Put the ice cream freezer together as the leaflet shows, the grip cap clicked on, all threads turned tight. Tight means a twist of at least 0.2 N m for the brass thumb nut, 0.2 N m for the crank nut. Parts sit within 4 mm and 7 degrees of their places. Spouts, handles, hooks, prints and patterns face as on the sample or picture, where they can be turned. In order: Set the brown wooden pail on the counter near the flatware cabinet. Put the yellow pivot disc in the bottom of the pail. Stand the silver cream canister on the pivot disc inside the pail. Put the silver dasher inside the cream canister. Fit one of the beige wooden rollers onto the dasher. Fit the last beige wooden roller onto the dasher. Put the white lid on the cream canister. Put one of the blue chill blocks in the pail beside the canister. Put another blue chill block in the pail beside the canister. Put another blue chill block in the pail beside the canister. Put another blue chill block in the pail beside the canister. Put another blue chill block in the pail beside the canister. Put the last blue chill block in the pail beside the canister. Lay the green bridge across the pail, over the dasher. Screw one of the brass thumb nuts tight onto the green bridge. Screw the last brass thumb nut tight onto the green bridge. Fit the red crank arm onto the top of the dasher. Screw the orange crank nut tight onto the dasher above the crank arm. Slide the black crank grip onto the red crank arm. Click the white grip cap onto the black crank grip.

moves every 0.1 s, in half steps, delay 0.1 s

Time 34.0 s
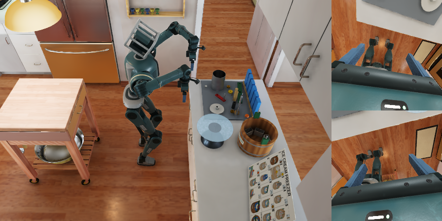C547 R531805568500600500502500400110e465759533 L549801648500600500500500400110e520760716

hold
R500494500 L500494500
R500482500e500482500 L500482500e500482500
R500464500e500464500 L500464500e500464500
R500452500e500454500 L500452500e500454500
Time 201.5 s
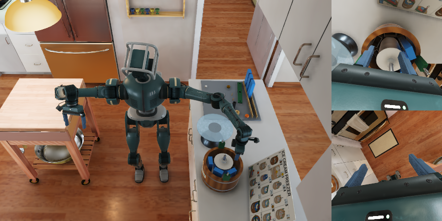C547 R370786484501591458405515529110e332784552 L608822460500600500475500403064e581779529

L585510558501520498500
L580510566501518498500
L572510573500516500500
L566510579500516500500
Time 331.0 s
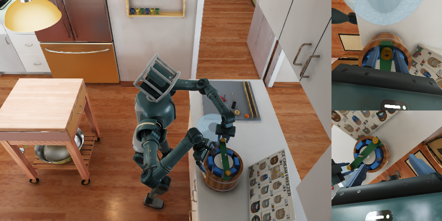C547 R557787425541591493453515413110e483784401 L588822483501600500599499487039e561771553

L500500500500476500500
L500500500
hold
L500500500500500500482
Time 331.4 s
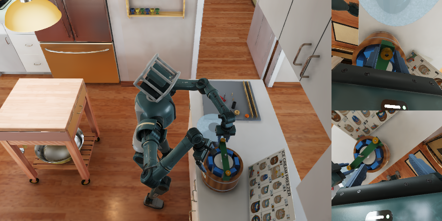C547 R557787425541591493453515413110e483784401 L588822483501600501600499503039e561770553

hold
hold
hold
L500500500500504500500
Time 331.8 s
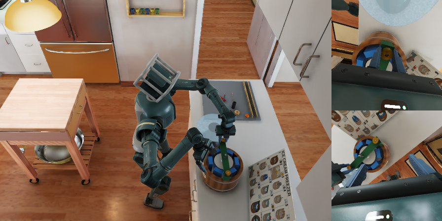C547 R557787425542591493453515413110e483784401 L588822483501600501600499503028e561770553

L500500500500516500492
L500500500500534500500
L500500500500564500500
L500500500500588500500e504504502
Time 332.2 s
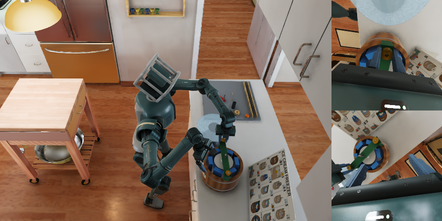C547 R557787425541591493453515413110e483784401 L588822483501600500599499484028e561771553

L500500500502600501500
L500500500502606501500
L500500500502608501500e504508500
L500500500500608500500
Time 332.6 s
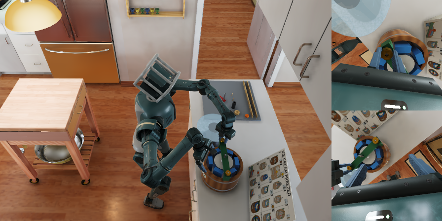C547 R557787425541591493453515413110e483784401 L588822483501600500562500421028e562773553

L500500500500608500500
L500500500502606501500e501508498
L500500500502606501504
L500500500502608501500
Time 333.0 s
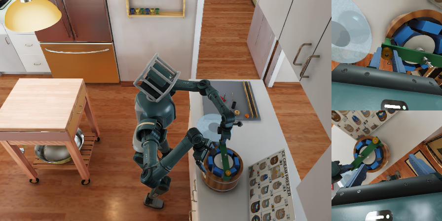C547 R557787425541591493453515413110e483784401 L588822483501600500487500401027e563774554

L500500500503608499500
L500500500503606499500e499502497
L500500500503608499500
L500500500503608499500
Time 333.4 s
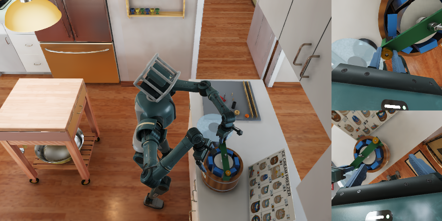C547 R557786425542591493453515413110e483784401 L588822483500600499420500440027e564776554

L500500500503608499500
L500500500503608499500e499502497
L500500500501606498500
L500500500501608498500
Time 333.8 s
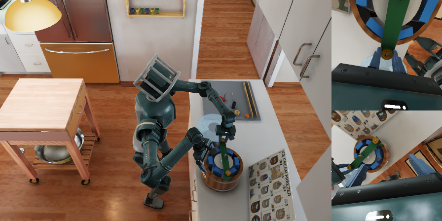C547 R557786425542591493453515413110e483783401 L588822483500600500401500515027e564778554

L500500500501608498500
L500500500501608498500e498502499
L500500500503606499500
L500500500503608499500
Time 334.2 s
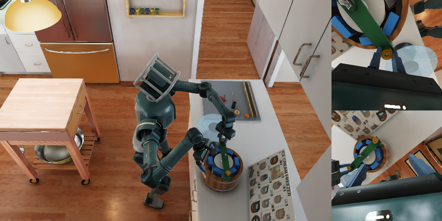C547 R557787425541591493453515413110e483784401 L588822483500600500441500581027e565779554

L500500500500608500500e502502501
L500500500500608500500
L500500500502608501500
L500500500503608499500
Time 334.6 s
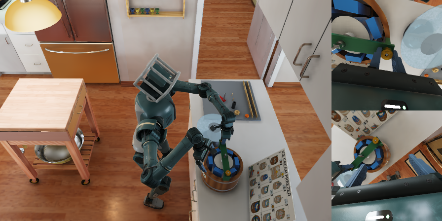C547 R557786425542591493453515413110e483784401 L588822483500600500517500599027e565780554

L500500500501604498500e500500500
L500500500503600499500
L500500500503576499500
L500500500501550498500
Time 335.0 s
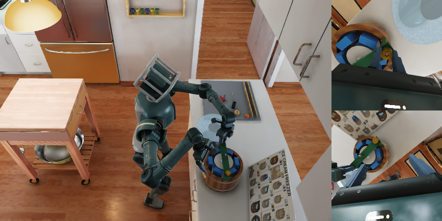C547 R557787425542591493453515413110e483784401 L588822483500600500579500561027e565781553

L500500500500526500500
hold
hold
L500500500501500498512
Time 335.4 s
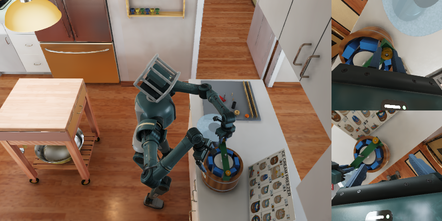C547 R557786425542591493453515413110e483784401 L588822483500600500588500547027e565781553

hold
hold
hold
L500500500500496500500
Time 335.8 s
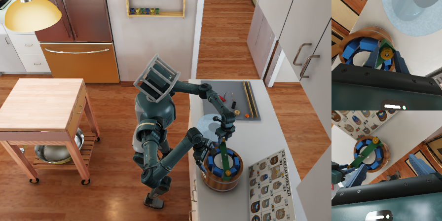C547 R557787425542591493453515413110e483784401 L588822483501600500588499547039e565781553

L500500500500484500500
L500500500500466500500e501494503
L500500500500438500500
L500502500498412499500
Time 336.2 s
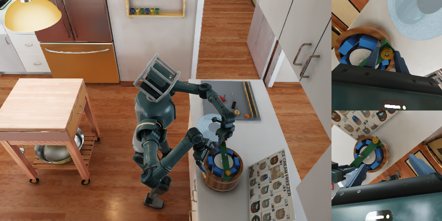C547 R557786425541591493453515413110e483784401 L588822483501600500578499562039e565781553

L500502500497398501500e499496502
L500500500497396501500
L500498500500394500500
L500498500500394500500
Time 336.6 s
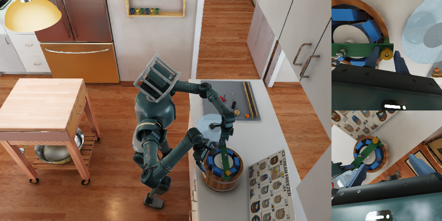C547 R557787425541591493453515413110e483784401 L588822483501600500515500599039e565780554

L500500500500394500500e499492502
L500500500498394499500
L500500500498392499500
L500502500500394500500e497494501
